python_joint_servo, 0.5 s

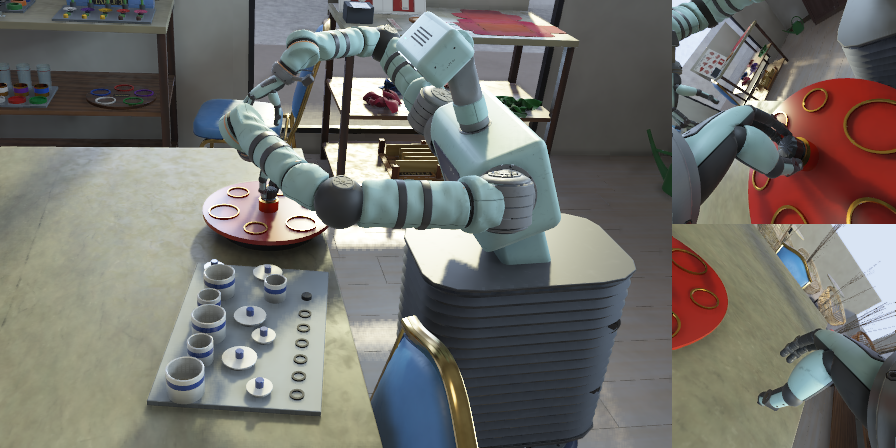R joints 127 106 -90 119 -113 73 -161, 558 -334 150, 0 0 -100, 100 9 0, 57, tips 13 4 105, 17 74 105, 3 74 105. L joints 111 30 -63 68 148 -98 -30, 557 -73 89, 0 1 -100, 54 84 1, 28, tips 11 -18 105, 19 -60 106, 3 -58 106. Torso joints 66. Base. Camera 676 1303 765, -17 -86 -48, -99 16 7
right.servo_j([2.215, 1.858, -1.572, 2.084, -1.977, 1.283, -2.812])
right.gripper.move(0.057)
right.move_thumb(0.013, 0.004, 0.105)
right.move_index(0.017, 0.074, 0.105)
right.move_middle(0.003, 0.074, 0.105)
left.servo_j([1.934, 0.522, -1.097, 1.192, 2.578, -1.713, -0.528])
left.gripper.move(0.028)
left.move_thumb(0.011, -0.018, 0.105)
left.move_index(0.019, -0.060, 0.106)
left.move_middle(0.003, -0.058, 0.106)
torso.move(0.066)
base.move(0.000, 0.000, 0.000)

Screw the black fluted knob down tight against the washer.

right.servo_j([2.214, 1.859, -1.573, 2.083, -1.975, 1.280, -2.813])
right.move_thumb(0.013, 0.004, 0.104)
left.servo_j([2.022, 0.756, -1.302, 1.672, 1.927, -1.119, 0.458])
left.gripper.move(0.040)
left.move_thumb(0.012, -0.013, 0.105)
left.move_index(0.018, -0.065, 0.106)
left.move_middle(0.003, -0.065, 0.106)
